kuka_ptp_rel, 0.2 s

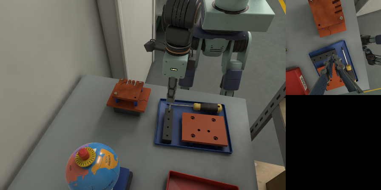R joints 35 38 12 101 -12 41 79, 484 -222 118, 1 -1 -100, -99 10 -1, 7. Torso joints 396. Base. Camera 902 -241 589, -65 -12 -75, -15 99 -3

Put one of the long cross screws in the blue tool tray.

PTP_REL {A1 -0.13, A2 0.26, A3 -0.10, A4 0.03, A5 -0.05, A6 -0.28, A7 0.09}
GRIP(0.0)
